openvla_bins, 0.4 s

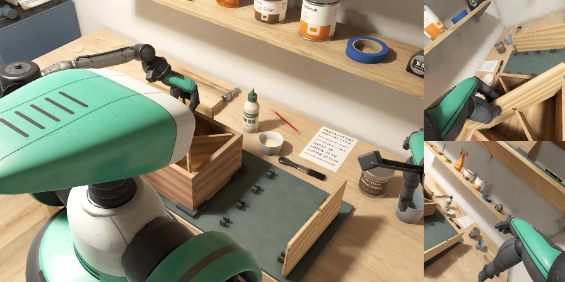R 338 57 763, 10 49 86, 31 -84 45, 96, tips 15 -12 123, 21 106 124, 4 106 125, -13 107 122, -28 104 102. L -79 -87 1333, 4 82 56, -99 10 -9, 4, tips 16 -35 124, 24 -54 126, 6 -54 125, -10 -42 56, -22 -42 51. Base. Camera 1062, 0 -75 -66

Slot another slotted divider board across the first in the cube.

128 128 128 128 128 128 255 128 128 128 128 128 128 128 128 128 128 128 128 128 128 128 128 133 133 128 128 128 0 128 128 128 128 128 128 128 128 128 128 128 128 128 128 128 128 128 128
